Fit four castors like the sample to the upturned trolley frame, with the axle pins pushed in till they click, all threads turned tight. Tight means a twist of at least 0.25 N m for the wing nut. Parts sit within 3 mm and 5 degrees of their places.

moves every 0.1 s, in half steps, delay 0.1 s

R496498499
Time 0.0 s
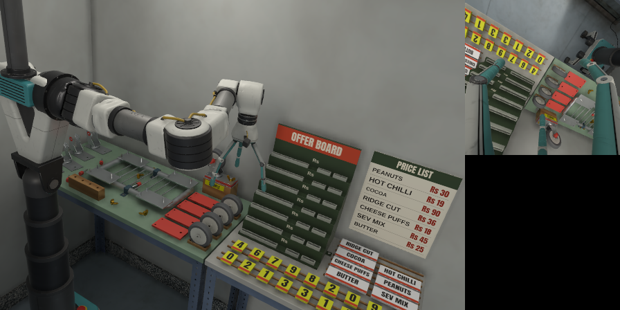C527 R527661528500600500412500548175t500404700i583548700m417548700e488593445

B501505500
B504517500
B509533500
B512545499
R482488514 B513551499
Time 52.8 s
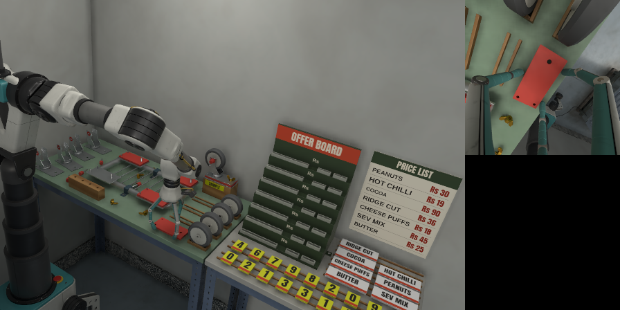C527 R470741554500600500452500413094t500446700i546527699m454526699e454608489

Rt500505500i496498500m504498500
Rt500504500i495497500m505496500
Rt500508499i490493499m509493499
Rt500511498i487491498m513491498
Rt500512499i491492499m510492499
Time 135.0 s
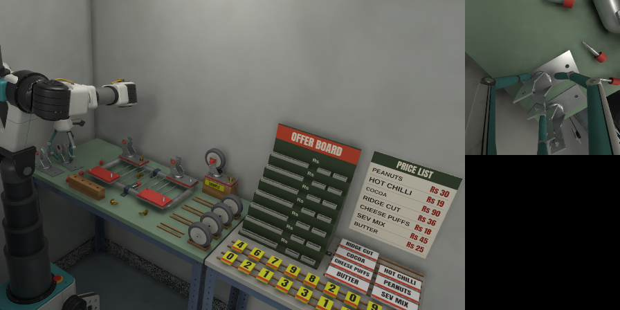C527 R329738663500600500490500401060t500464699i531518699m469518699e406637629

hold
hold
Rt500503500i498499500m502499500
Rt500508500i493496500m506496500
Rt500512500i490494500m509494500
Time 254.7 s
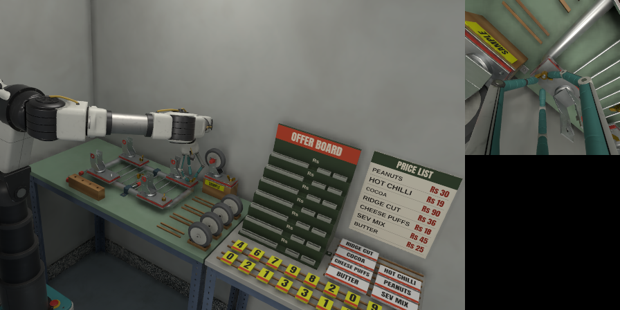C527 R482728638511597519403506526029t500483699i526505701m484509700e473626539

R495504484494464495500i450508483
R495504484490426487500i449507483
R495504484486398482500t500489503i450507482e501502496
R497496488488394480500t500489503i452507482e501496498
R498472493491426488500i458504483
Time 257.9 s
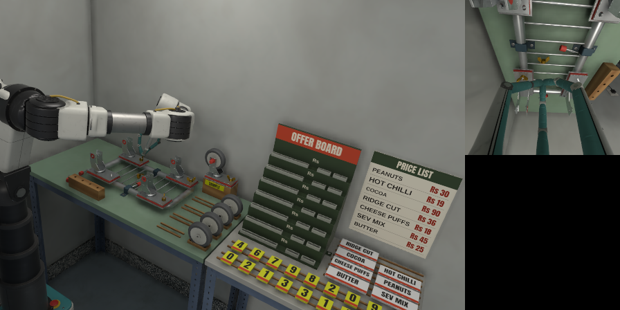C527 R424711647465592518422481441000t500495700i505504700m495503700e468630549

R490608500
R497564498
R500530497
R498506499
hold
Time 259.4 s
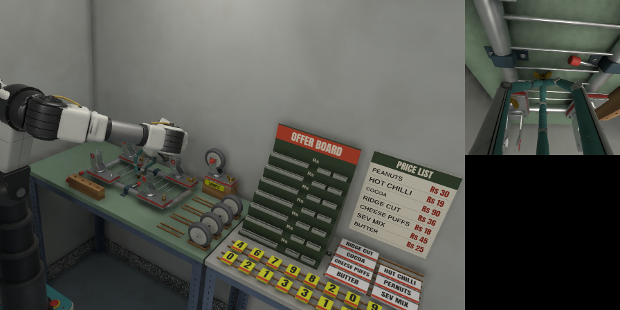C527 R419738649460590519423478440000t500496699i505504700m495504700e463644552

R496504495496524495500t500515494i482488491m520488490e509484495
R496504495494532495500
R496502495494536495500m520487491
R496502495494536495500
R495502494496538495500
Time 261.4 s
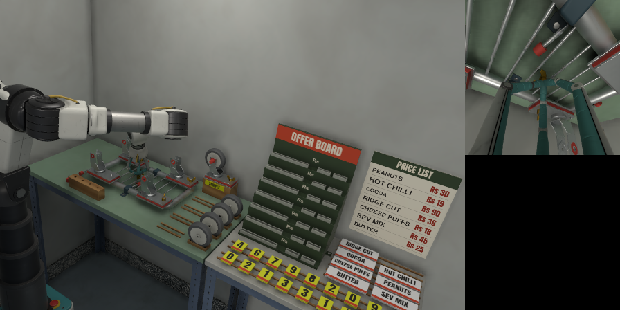C527 R420738647496591540408481534000t500498698i505504699m496504700e467629552

R496504492506536502500t500513495
R498502493504526501500e501520493
R498500496m519487490
R500488497t500506497i489492494m512491493
R500472497t500493500i502500498m498499497
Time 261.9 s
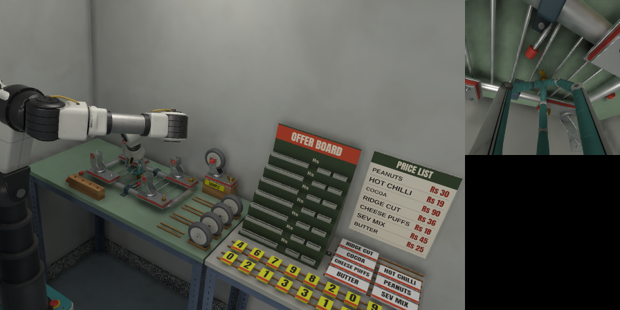C527 R420738647503590544416478550000t500498698i505504699m496504700e466632552

R498460499t500485501i511505500m488505499
R496456499t500486501i511506501m488506500
R496468499
hold
hold
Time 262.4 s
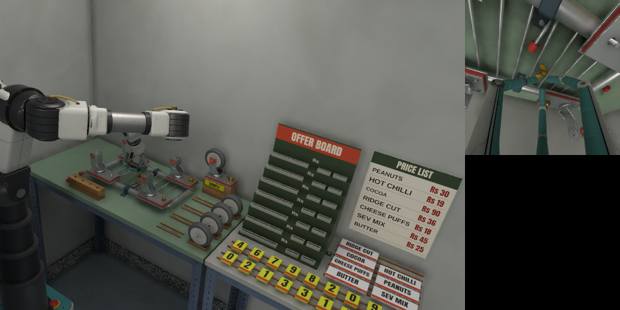C527 R420731646503590543416478550025t500481699i516509699m484509699e467629551

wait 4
R497498500
hold
hold
R496498499
hold
hold
R496500502489464481500t500505500i496498500m504498500e489480524
R496500505477426464500
R495498509467398451500t500505500i496498500
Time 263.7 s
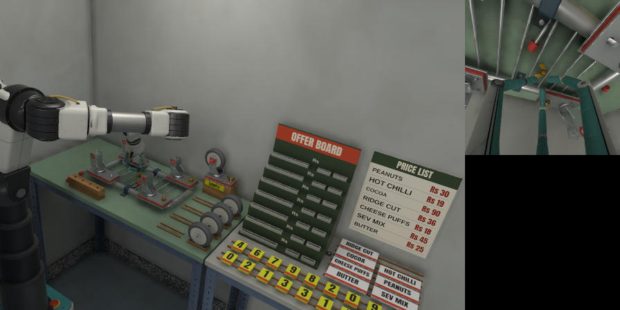C527 R420732646503590542414481547023t500482699i515509699m484509699e467628552

R495500509464388452500t500505500i496498500m503498500
R495500509460384456500t500505500i496498500m503498500
R497500508460382461500t500505500i496497500m503498500e456482560
R497498508457382467500t500505500i496497500m503498500e453486560
R495500506458380472500t500505500i496497500m503498500e452496559
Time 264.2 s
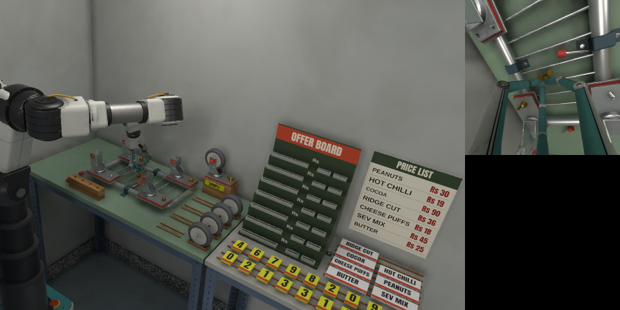C527 R420732647508597522406515471007t500491699i509505699m490506699e459622565

R495502506456380478500t500505500i496498500m504498500e451506553
R497502508455378483500i496498500
R495500509453378489500m504498500
R494504508454386494500m504497500
R496502505466420499500t500503499i496497498m502498499
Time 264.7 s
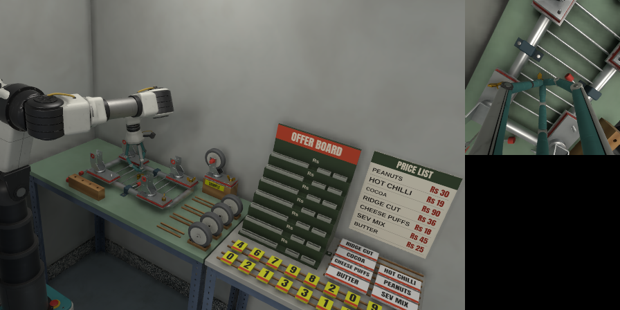C527 R421733647514599502458508410000t500495700i505504701m493504700e448622577

R496498502483456499500t500507497i492495496m506496497
Rt500507498
hold
R498498499t500506498
hold
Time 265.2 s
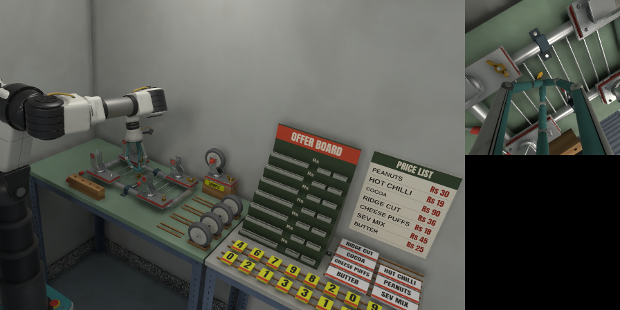C527 R420734647518598491502490400000t500496700i505504700m494504700e443624582

hold
R498506499
R500514497t500505498i493495497
R500520497m505497498
R498522499
R498518499
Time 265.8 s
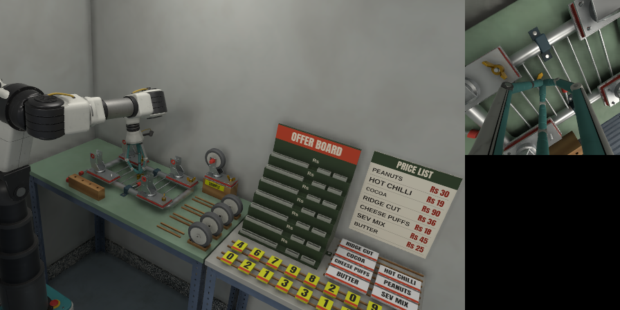C527 R421736647517598491502490400000t500496700i505504700m494504700e443625582

R497516500i493496497
hold
R498506499500498500500t500506497i491494496m508495496
R500506497499488502500t500511495i485490492m514491493
R500506497499476502500t500514494i481488491m518489492
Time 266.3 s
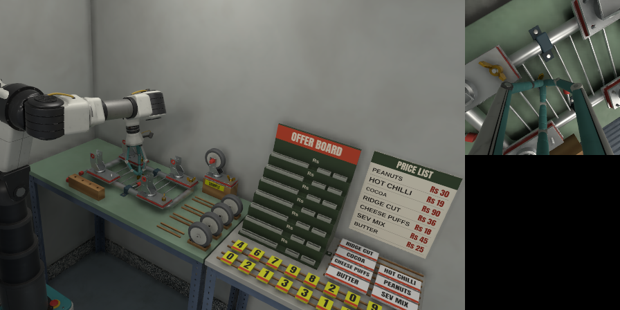C527 R421738647518598491502490400000t500497699i504504700m494504699e442627582

R499504494500468503500m517489492
R499504494500464503500t500508498i489491495m510493496
R499504494500462503500t500507498i490492496m508494497
R499504494500462503500
R499504494500462503500t500508498i488491495m510493496
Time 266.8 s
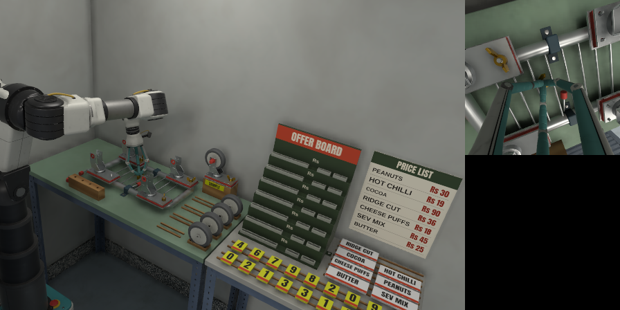C527 R421738647517598495523491403000t500498699i504505700m495504699e444626580

R499504494499464502500t500509497i487490494m512492495
R499504494500464500500t500511496i485489493m513491494
R499506494500462500500t500512496i484488493m514490494
R499504494500462500500m514491494
R501504493500462500500t500507498i490492495m509494496
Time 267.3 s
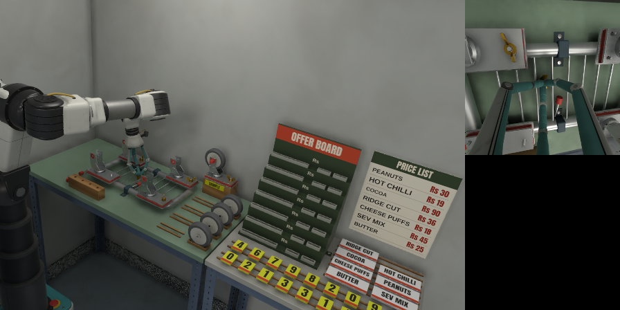C527 R421738647517599500551492414000t500498699i504505700m495504699e447625578

R499506494500462500500
R499506494500462500500t500508497i489491494m510493496
R501506493500462500500t500509497i487490494m511492495
R501506493501464498500t500507498i490492495m509494496
R501506493500464497500e509494492
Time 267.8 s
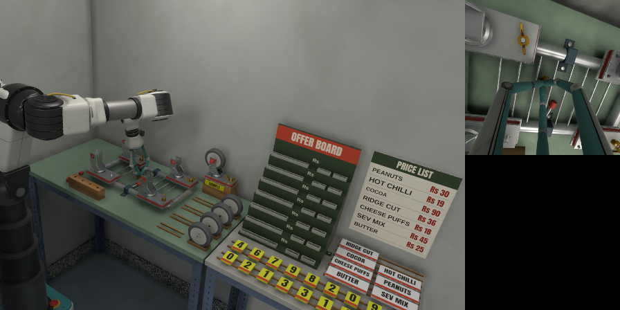C527 R421738647516599506572492431000t500497699i504505700m494504699e449624576

R501506493500462497500
R501506493500462497500
R501506493500462497500
R501506493501462496500
R501506493501464496500
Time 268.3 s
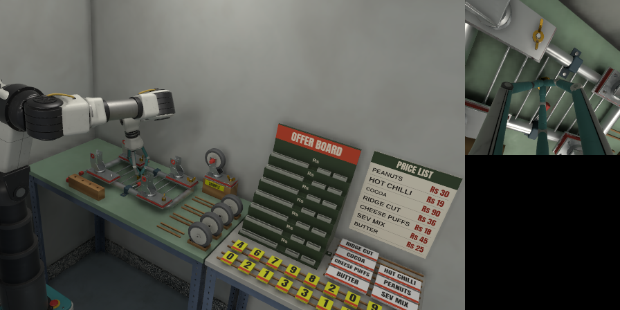C527 R421738647515598511588492453000t500497699i504505700m494504699e451622574

R499506494500474497500
R499504494
R501490496t500502499i495495497m504497498
R500476497t500491500i505501499m496502500
R498462499t500485500i512505499m490505500
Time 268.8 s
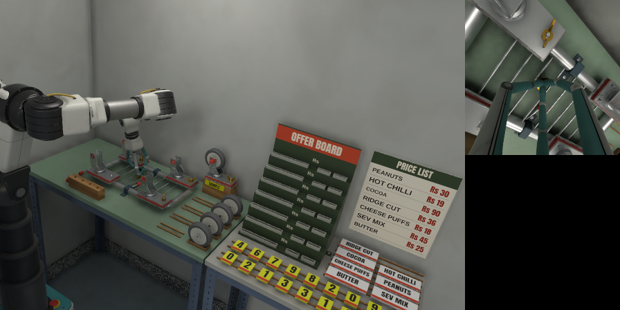C527 R421738646515598513593490466000t500496699i504504700m494504699e452622573

R496456499t500487500i512506500m490506500
R497468498
hold
R498494499
hold
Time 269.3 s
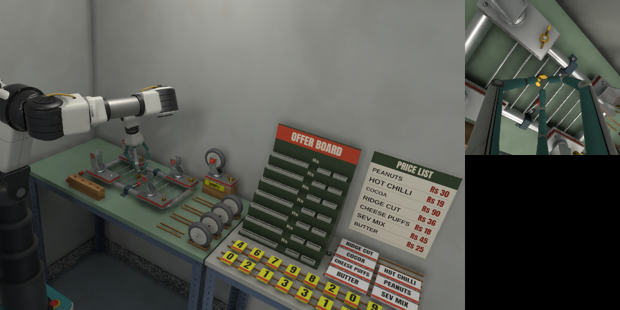C527 R421732646515598513593490466026t500481699i517510699m483510699e454618572

hold
R496500502486466495500t500504500i496497500m503498500
R495502504473432492500
R495504504463404489500t500504500i496497500m503498500
R495506504461396492500t500504500i496498500m503498500
R495506504458394495500t500504500i496498500m503498500
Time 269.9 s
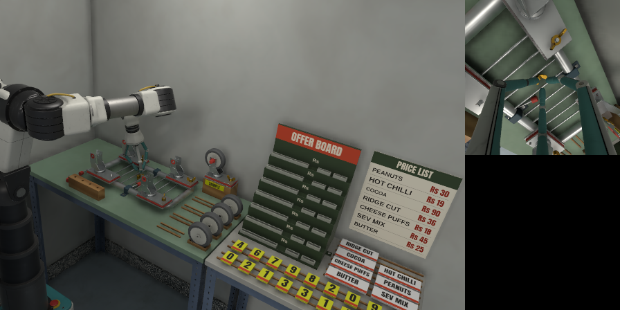C527 R421732646516599506599484497017t500485699i513507699m486508699e451619575

R495506504460400499500t500504500i496498500m503498500
R496502505472428501500t500504500i496498500m503498500
R497500500484462501500t500504500i496498500m503498500
Rt500504500i496498500m503498500
Rt500504500i496498500m503498500
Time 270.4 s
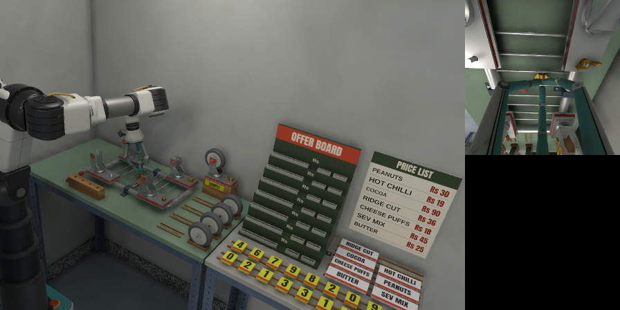C527 R421734646518598492581490558004t500492699i507504699m491505699e444623581

Rt500504501i496498500m503499501
Rt500504500m504498500
R498502499m505498500
R498510499t500506498i493495497m506497498
R498518499t500507497i492494496m506496497
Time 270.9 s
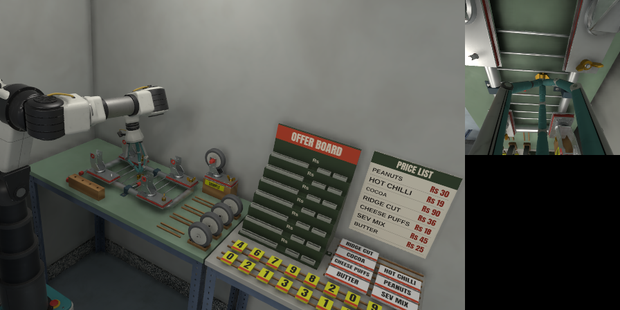C527 R421734646518598492581490558000t500495700i505504701m494504700e444623581

R498522499t500506498i493495497
R498520499t500506498i492494497m506496497
R498518499
R497514500
Rt500508497i490493495m509495496
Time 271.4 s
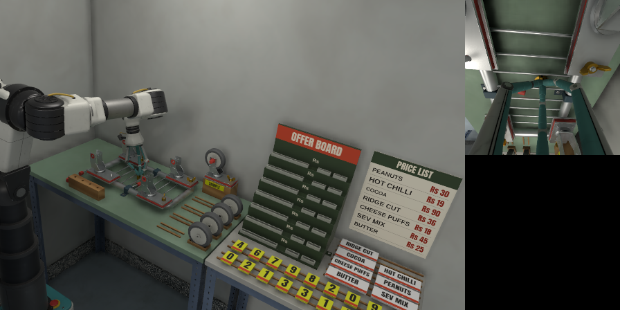C527 R421738646518598492581490558000t500496700i504504700m494503700e443625581

R498508499500506500500t500513495i484489492m515491493
R500508500502518501500t500516493i480487490m519489491
R500508500502528501500
R500508500503534502500t500515494e500506500
R500506497502538501500
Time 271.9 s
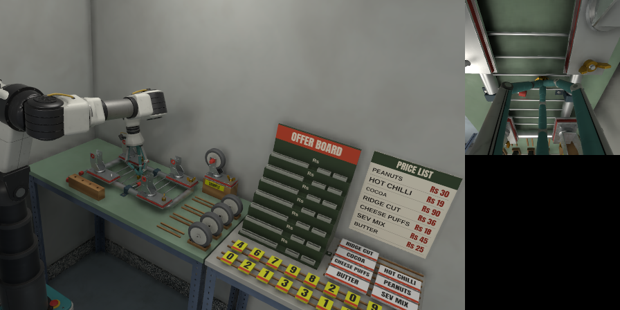C527 R421738646517598491585490552000t500497699i503504700m495504699e443626581

R500506497502538501500
R500506497502538501500
R500506497502538501500
R500506497500538503500
R500506497500538503500
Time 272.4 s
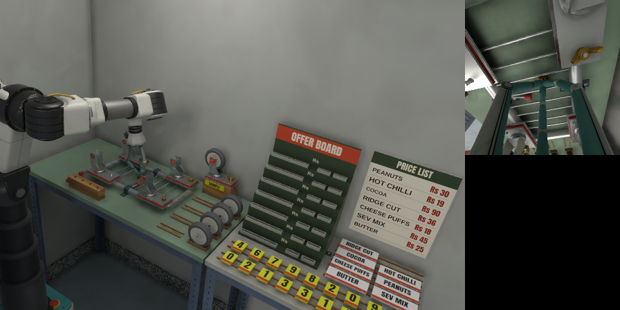C527 R421738646513599489596491527000t500497699i503504700m495503699e443626581

R500506497500538500500
R500506497500538500500
R500506497500538500500
R500506497499538502500
R500506497497538500500
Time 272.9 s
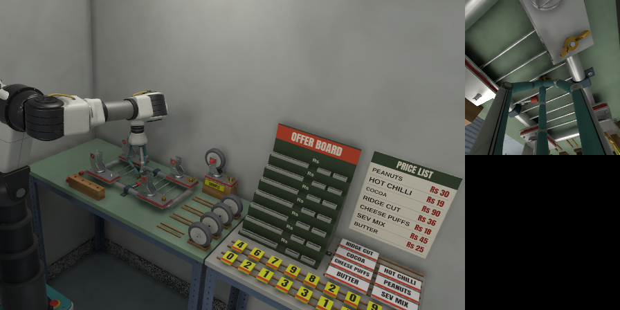C527 R421738646508599486600492500000t500497699i503504699m495503700e443628581

R500506497497538500500
R498506496498536499500
R498506496498536499500
R499506494498538499500
R499506494496538499500
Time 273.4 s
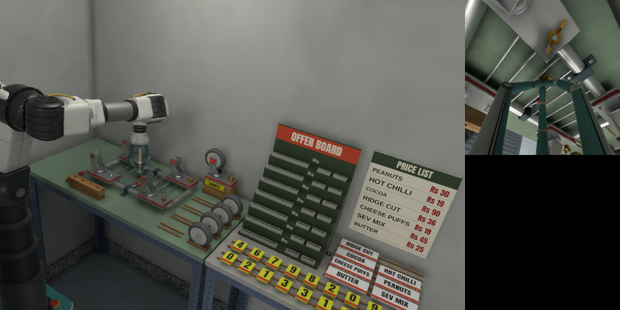C527 R421738646504599484596492474000t500497699i503504699m495503700e443629581

R499506494496538499500
R498506496496538499500
R498506496496530499500
hold
R498498496498508499500t500512495i485488492m516491492
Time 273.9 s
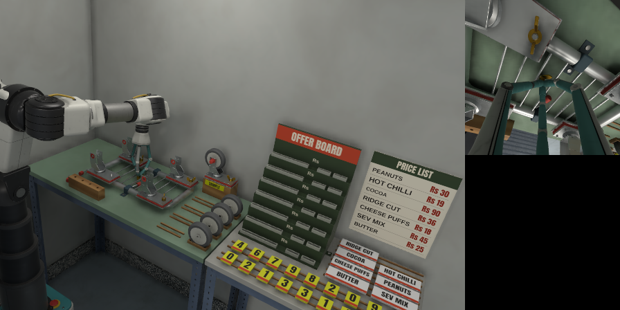C527 R421738646499598481586491449000t500497699i503504699m494503700e443631581

R498482496t500500498i496495496m505497496
R498468496t500488500i509502499m493504499
R497456498t500485501i513506500m489507501
R497462498
R497474498i506503501m495503501
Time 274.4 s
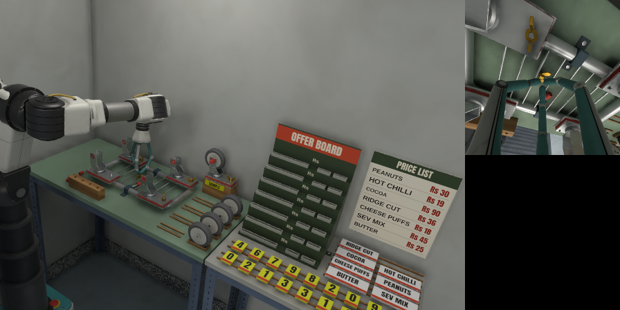C527 R421735645499598480584490446014t500486699i511507699m488507699e444629580

hold
hold
R497498500
R497498500
R497498500500494500500t500503500i497498500m503498500
R496500499504458501500t500505500i495497500m505497500
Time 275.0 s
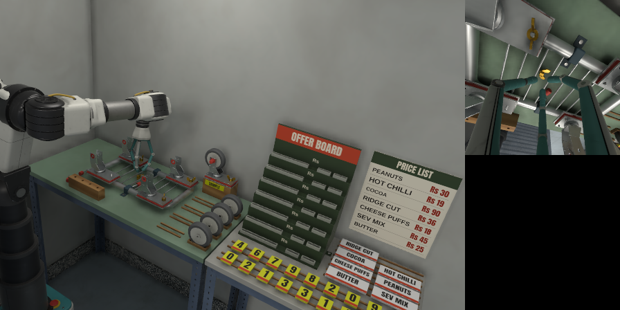C527 R421732645499598480584490446025t500481700i516510700m484510700e445627580

R496502499506418502500t500506500
R493504499504386501500t500505500i495497500m505497500e495486506
R493504499503374500500t500505500i495497500m505497500
R493506499500370497500t500505500i495497500m505497500
R494506498496378495500t500505500i495497500m505497500
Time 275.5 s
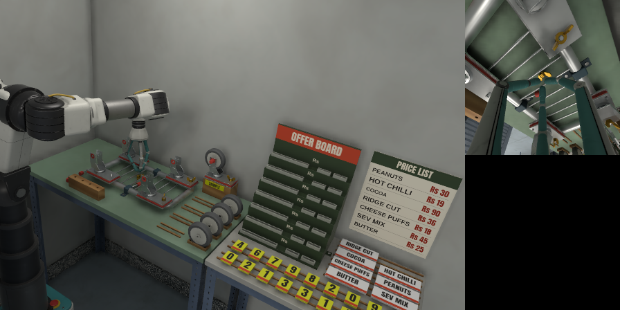C527 R421733646508599485600491499008t500489700i509505700m491505700e444625580

R496502499495412496500t500505500i495497500m505497500
Rt500503499i497498499m503498499
R498498499498484499500t500508497i490494496m510494496
Rt500506498i493496497m507496497
R498498499
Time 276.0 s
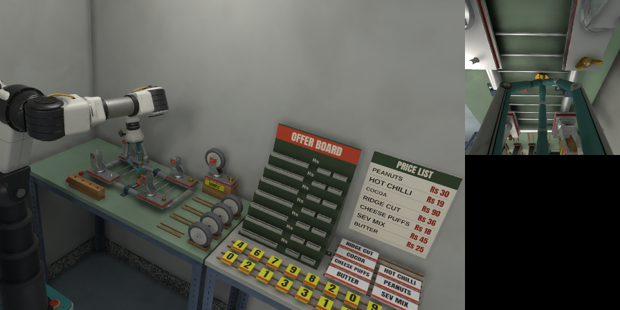C527 R421734646517598491584490554000t500494700i505503700m495503700e444623581

hold
R498504499
R498512499
R498518499
R498520499
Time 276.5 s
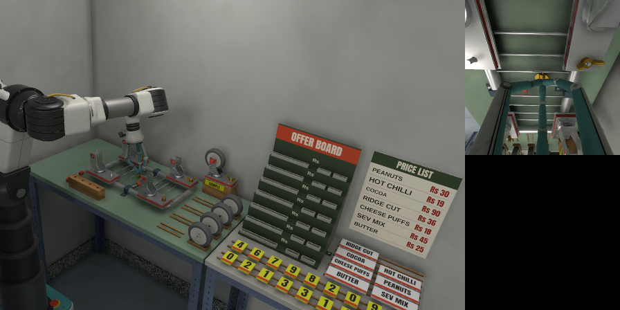C527 R421735646518598491583490554000t500495700i505503700m495503700e444623581

R496518499
R496518499
R496514499
hold
R498508499500508500500t500510496i488493495m513493494
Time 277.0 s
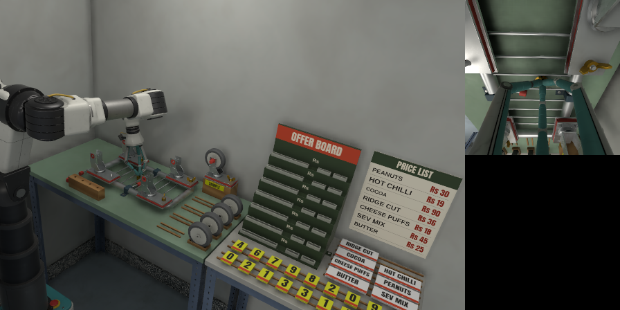C527 R421738646518598491583490554000t500495700i505503700m495503700e443626581

R500506500502518501500t500515494i482489491m519489491
R500506500502530501500
R501506498503534502500
R500506497502538501500
R500506497502538501500
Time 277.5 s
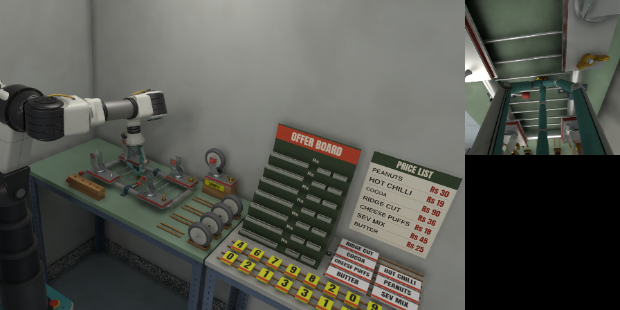C527 R421738646515598490591490540000t500496699i504503699m496503700e443627581

R500506500502538501500i482489492
R500506500502538501500
R500506500502538501500
R500506497502538501500e500506500
R500506497500538500500
